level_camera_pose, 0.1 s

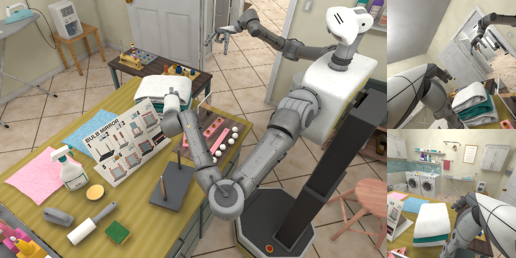R 119 702 1288, -38 86 -34, -82 -14 56, 104, tips 9 -10 133, 26 112 135, 7 113 135, -11 43 71. L -89 757 869, -7 77 64, 8 64 -76, 104, tips 9 10 133, 26 -112 135, 6 -113 135, -11 -43 71. Base. Camera 1120, 0 72 69, 100 1 0
R530675572462586466418486556104t500500500i500500500m500500500r500500500 L478689467493577564508564424104t500500500i500500500m500500500r500500500 B500500500

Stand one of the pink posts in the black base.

R540688580479590463409496541104
